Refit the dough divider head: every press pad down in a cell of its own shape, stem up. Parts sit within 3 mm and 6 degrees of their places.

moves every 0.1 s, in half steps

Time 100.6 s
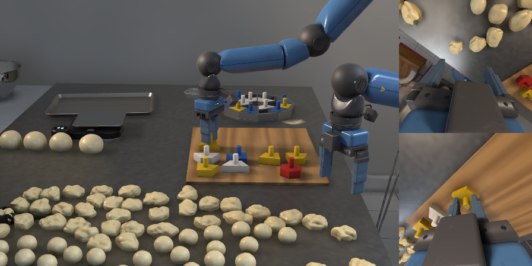C519 R508650668500600499552501585030e585577684 L579632549500600500452500588094e651585581

hold
hold
hold
hold
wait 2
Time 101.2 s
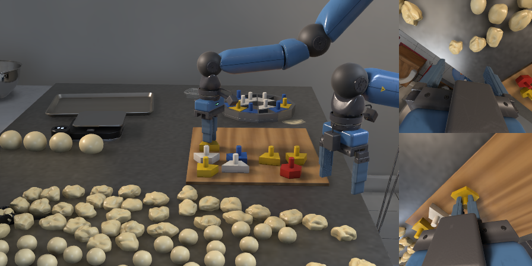C519 R508650668500600499552501585014e585577684 L579632549500600500452500588094e651585581

R500470500
R501442503
R506434510500498500500
R515438522
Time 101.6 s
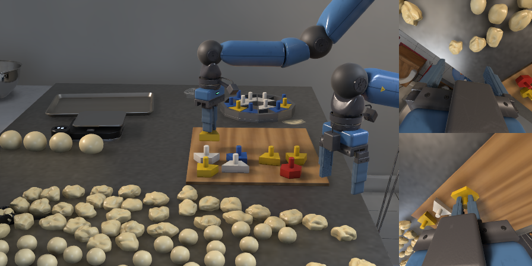C519 R508640669499600499552501586014e587578685 L579632549500600500452500588094e651585581

R532458550501496498500
R546480574501494498500
R555494586500494500500
R556498589500492500500
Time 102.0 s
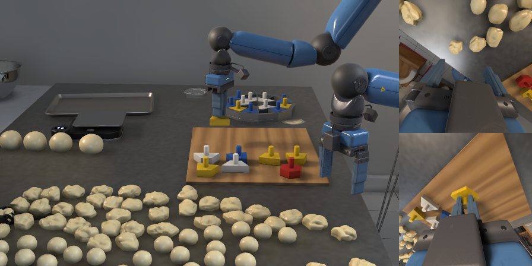C519 R517634683499600499549501587014e597586691 L579632549500600500452500588094e651585581

R555500590501492498500
R555500590501494498500
R556502589501494498500
R556502589503492499500
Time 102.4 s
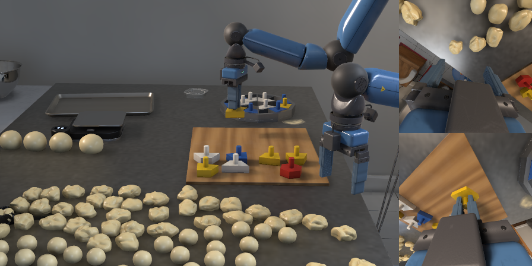C519 R530634703500600499544501590014e608592698 L579632549500600500452500588094e651585581

R556500589502492501500
R556500589500494500500
R556500589501494498500
R556500589501492498500
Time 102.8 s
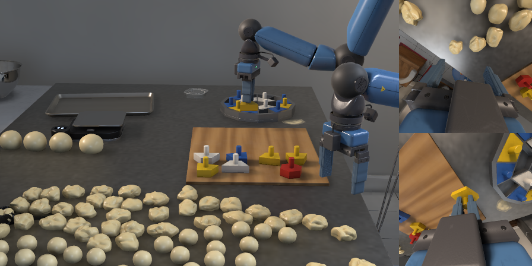C519 R542634723499600499539501592014e617595703 L579632549500600500452500588094e651585581

R556500589500492500500
R554498588500494500500
R552500584503494499500
R546502574503494499500
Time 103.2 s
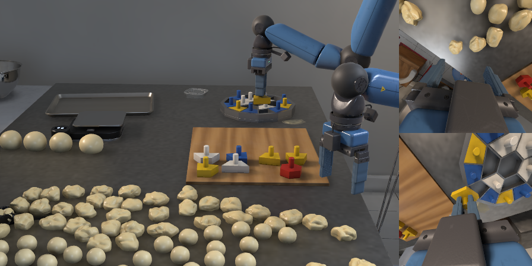C519 R554634742499600499533501594014e623596707 L579632549500600500452500588094e651585581

R532512550
R517524528500498500500
R506536510
R501540503
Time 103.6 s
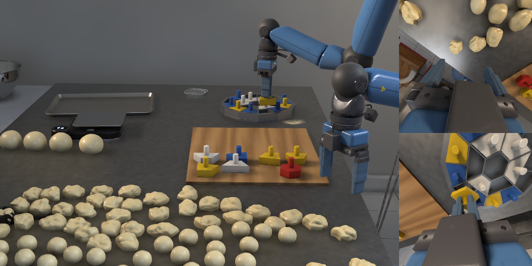C519 R559639750500600499532501595014e625596708 L579632549500600500452500588094e651585581

R500530500
R500514500
hold
hold
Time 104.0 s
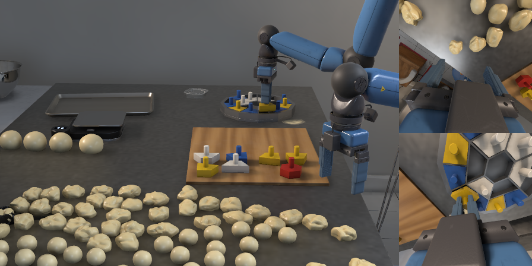C519 R559644750500600500532501595014e626597708 L579632549500600500452500588094e651585581

hold
R499500497
R499504497
R499508497500502500500
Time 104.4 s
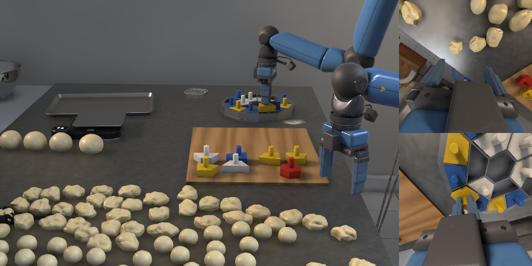C519 R559644750500600500532500595014e626597708 L579632549500600500452500588094e651585581

R500508500
R500510500
R502510501
R500510500
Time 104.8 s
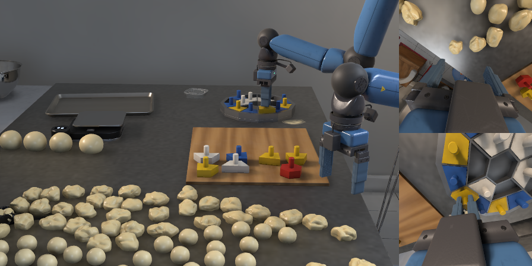C519 R559647750500600500532501595014e626597707 L579632549500600500452500588094e651585581

R500510500
R500510500
R500510500
R500510500500500500516
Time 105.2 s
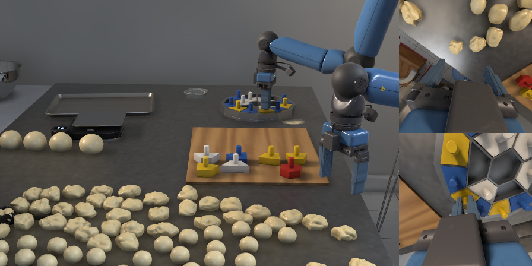C519 R559649750500600500532501595014e626597707 L579632549500600500452500588094e651585581

R500508500
hold
hold
hold
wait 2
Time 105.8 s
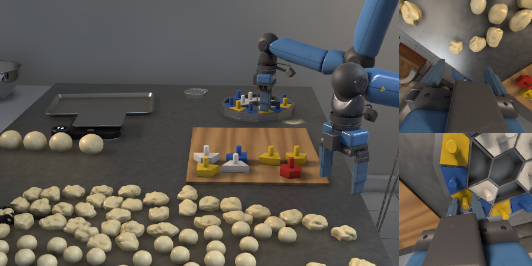C519 R559650750500600500532500595030e626597707 L579632549500600500452500588094e651585581

R500470500
R500444496500498500500
R499450472500494500500
R497472443500490500500
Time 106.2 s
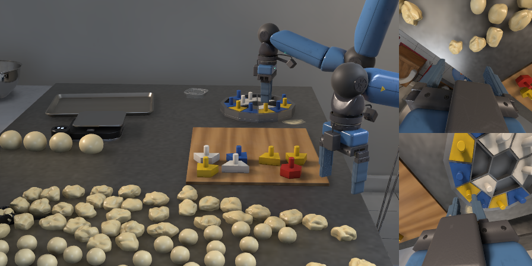C519 R558641745499600500529500596030e626597707 L579632549500600500452500588094e651585581

R496488417500488500500
R494498400500484500500
R493502393500482500500
R493502390498482499500
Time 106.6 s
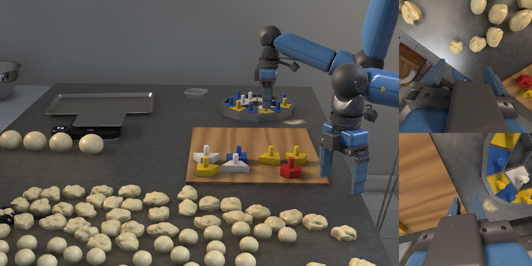C519 R557640723500600500517500598030e631598700 L579632548500600500452500588094e651585581

R493502390498482499500
R493502393500482500500
R493504393500482500500
R492502392498482499500
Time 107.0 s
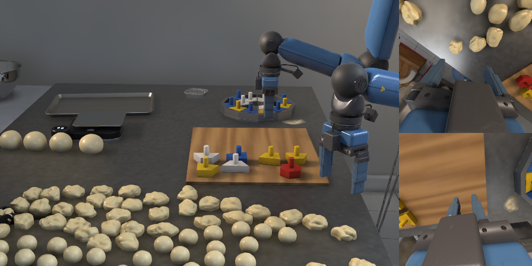C519 R556641699500600501504499600030e634599697 L579632549500600500452500588094e651585581

R493502390497482501500
R492502392497482501500
R492502392498482499500
R492500392500482500500
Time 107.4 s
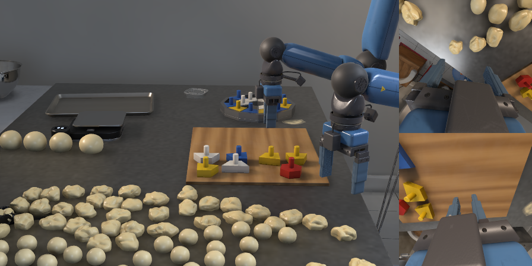C519 R554641675500600501490499599030e631598693 L579632549500600500452500588094e651585581

R493502390499482502500
R493502390497482501500
R492500392498482499500
R491500397498482499500
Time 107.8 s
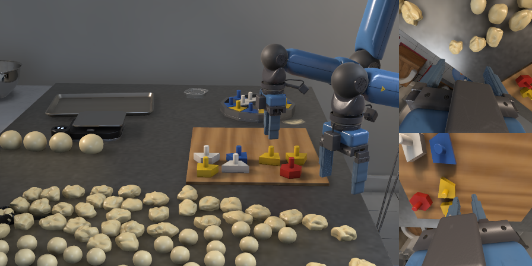C519 R553642651500600501476499597030e624597687 L579632549500600500452500588094e651585581

R493502418498486499500
R496502445500490500500
R499500474
R499498493
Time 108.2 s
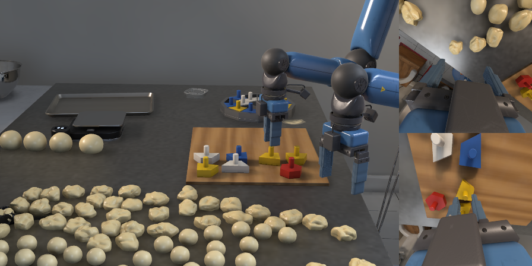C519 R552642641500600501470499595030e620595681 L579632548500600500452500588094e651585581

R500500500497500501500
hold
hold
R498516499
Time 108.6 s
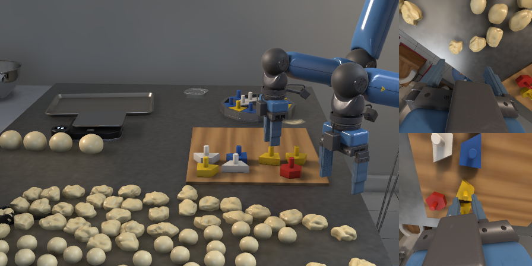C519 R552642641500600500470500595030e620595681 L579632549500600500452500588094e651585581

R497532498
R498534499
R500526500500500500477
R500516500
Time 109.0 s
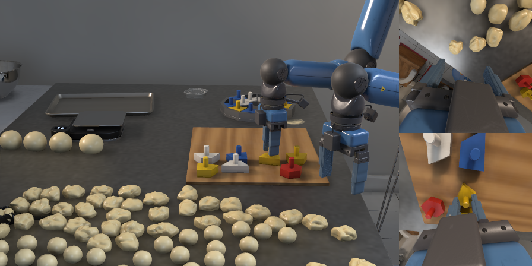C519 R551649641500600500470500595030e620595682 L579632549500600500452500588094e651585581

R500506500
R500502500
hold
hold
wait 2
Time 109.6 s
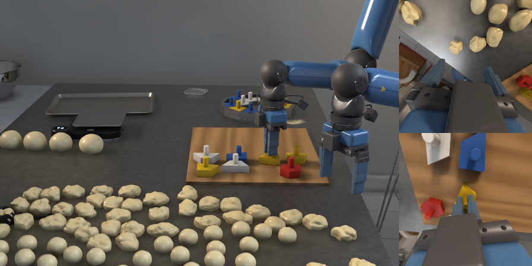C519 R551650641500600500470500595014e620595681 L579632549500600500452500588094e651585581

R500472500
R501444503
R499432511500504500500
R496438528500510500500
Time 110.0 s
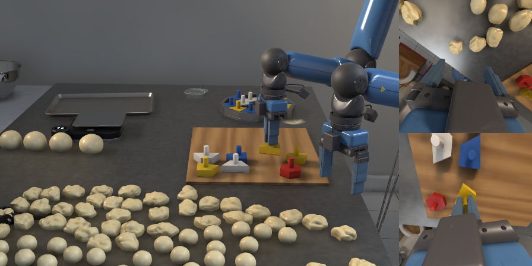C519 R551640642500600500471500596014e620595682 L579632549500600500452500588094e651585581

R493458558500518500500
R488480587500528500500
R485492601500532500500
R484498603501534498500
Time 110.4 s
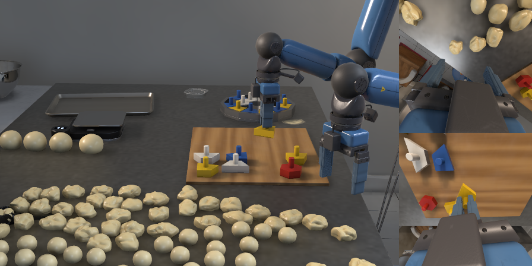C519 R549634659500600499490501599014e621596687 L579632549500600500452500588094e651585581

R484500603501534498500
R484500603502534501500
R485500604502534501500
R485500604502534501500
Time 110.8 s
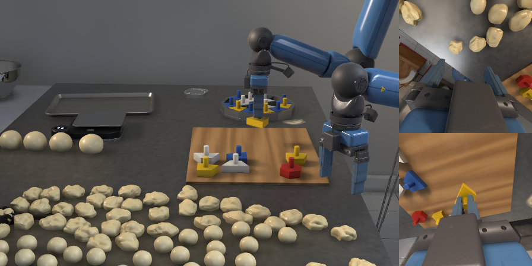C519 R545634682500600499516501599014e622596693 L579632549500600500452500588094e651585581

R484500606502534501500
R484498606502534501500
R484498603500534500500
R484500603501534498500
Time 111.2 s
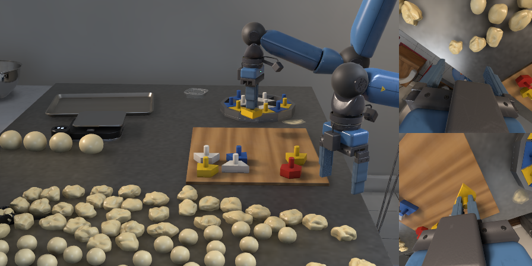C519 R542634705500600499542501591014e619596698 L579632549500600500452500588094e651585581

R484500603503534499500
R484498603502534501500
R485498604502534501500
R485498604502534501500
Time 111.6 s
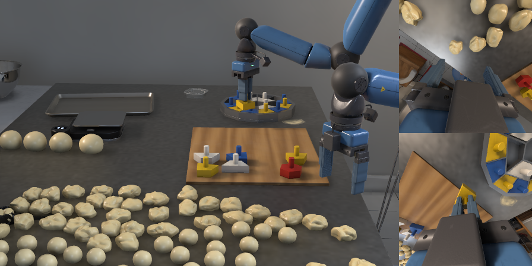C519 R538634728500600500564500577014e613593706 L579632549500600500452500588094e651585581

R484498603500534500500
R484500603500532500500
R484500603502532501500
R485498604502534501500
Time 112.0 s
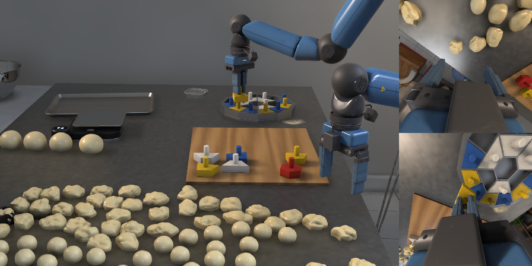C519 R535634752500600499581500558014e605588716 L579632549500600500452500588094e651585581

R485496604502534501500
R485498601502532501500
R485498597500532500500
R486500586500528500500
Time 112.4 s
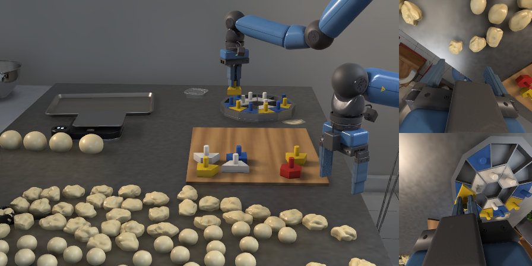C519 R531634774500600499594500535014e597578729 L579632549500600500452500588094e651585581

R490510559502518501500
R497524530502510501500
R500536509
R499542502
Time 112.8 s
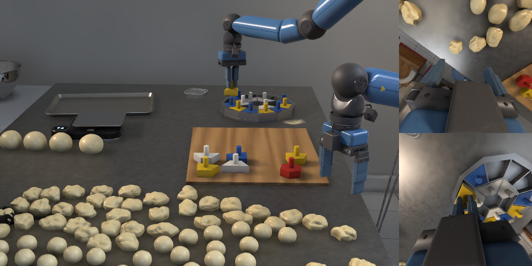C519 R530639783500600500597500526014e593573735 L579632549500600500452500588094e651585581

R498530499
R500512500
R501504498
hold
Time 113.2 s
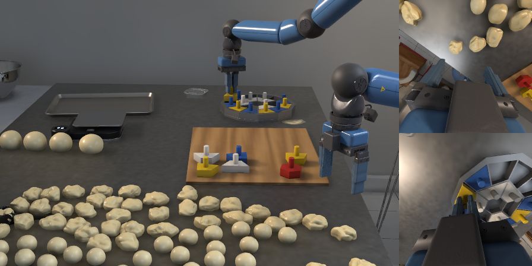C519 R530644783500600500596500526014e593572735 L579632549500600500452500588094e651585581

hold
R500498500
hold
R503500499500502500500
hold
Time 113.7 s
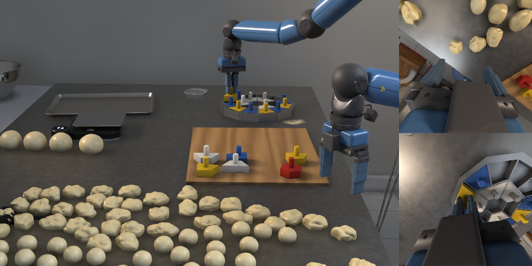C519 R530644783500600500597500526014e593572735 L579632549500600500452500588094e651585581

R503504499
R501508498
R500510500
R500510500
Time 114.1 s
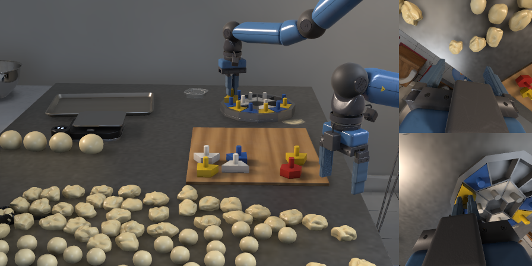C519 R530646783500600500597500525014e593572735 L579632549500600500452500588094e651585581

R500510500
R500510500
R500510500
R501510498
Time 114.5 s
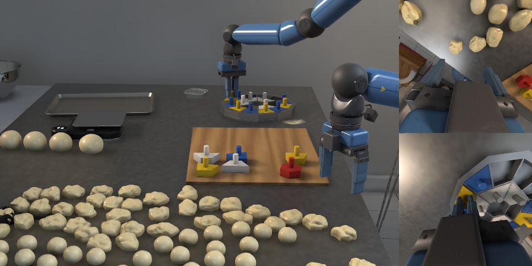C519 R530648783500600500597500525014e592571736 L579632549500600500452500588094e651585581

R500508500500500500516
R500506500
hold
hold
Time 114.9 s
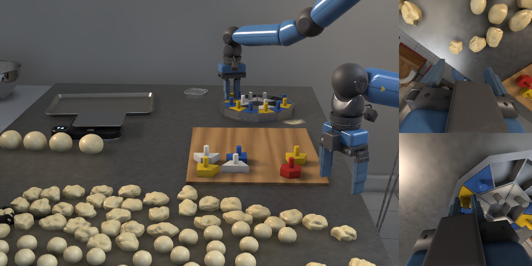C519 R530650783500600500597500526030e592571736 L579632549500600500452500588094e651585581

hold
hold
hold
R500470500
R502444497
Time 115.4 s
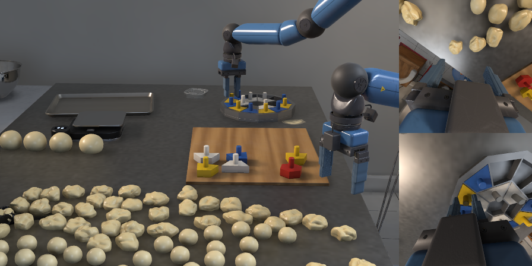C519 R530645783500600500597500525030e593572735 L579632549500600500452500588094e651585581

R508452473500494500500
R518474444500488500500
R524490417500482500500
R529498399501478498500
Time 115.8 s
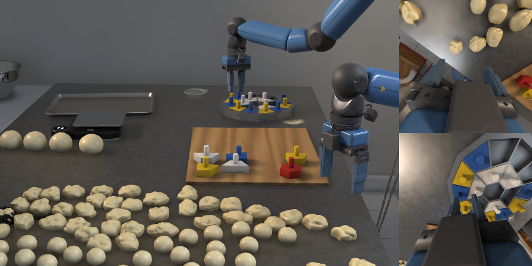C519 R534640769499600500594500535030e600581727 L579632549500600500452500588094e651585581

R530502393499476497500
R531504391498476499500
R531504391498476499500
R530504393498476499500
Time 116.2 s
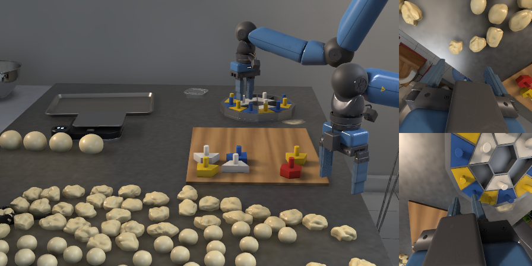C519 R541640745500600500586500552030e611591713 L579632549500600500452500588094e651585581

R530502393498476499500
R530502393500478500500
R530502393500478500500
R532504394498476499500
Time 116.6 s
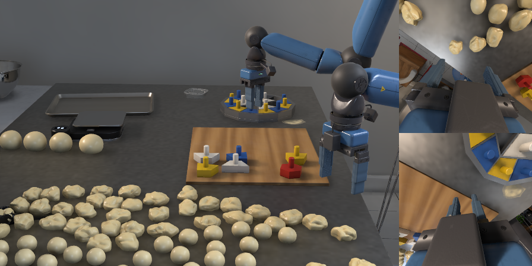C519 R547640722500600501575500566030e622596702 L579632549500600500452500588094e651585581

R531502396498476499500
R529502395498476499500
R530502393498476499500
R529502395498478499500
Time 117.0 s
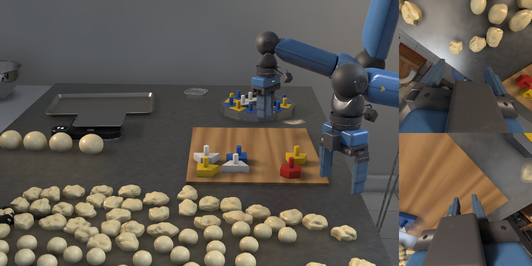C519 R554641698500600501562499579030e631598697 L579632549500600500452500588094e651585581

R529502395500478500500
R530502393500476500500
R530502393497476501500
R529502395498478499500
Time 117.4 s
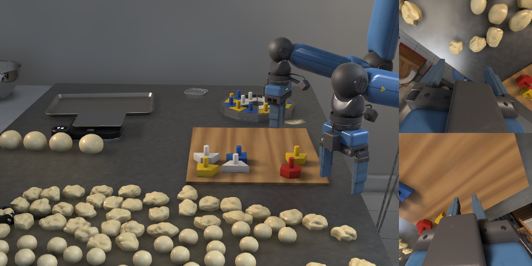C519 R561641675500600501547499588030e636599694 L579632549500600500452500588094e651585581

R529502395498478499500
R528502392498476499500
R527502394498476499500
R527502398498478499500
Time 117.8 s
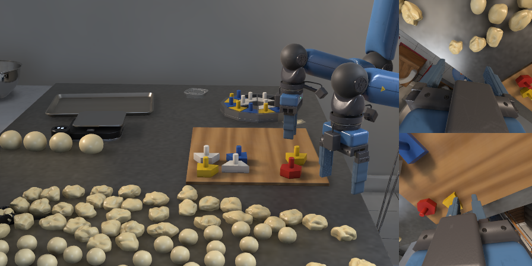C519 R567642652500600501530499595030e635599691 L579632549500600500452500588094e651585581

R523502419497482501500
R512502445497488501500
R506500473
R502500492
